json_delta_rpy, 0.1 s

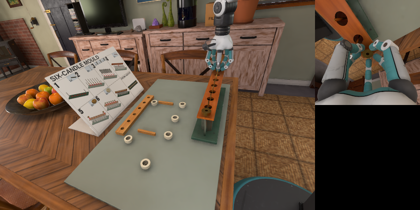R 470 -227 148, 0 0 -100, 21 -98 0, 34, tips 0 -24 145, 22 -10 145, 14 21 146, -12 23 146, -18 -16 144. Base. Camera 275 525 455, 52 -64 -56, -82 -56 -12

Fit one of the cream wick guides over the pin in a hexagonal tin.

{"arm": {"position": {"x": 5.7, "y": 13.3, "z": 7.4}, "grip": 0.26, "little": {"little_x": -1.2, "little_y": 1.4, "little_z": 0.4}}}
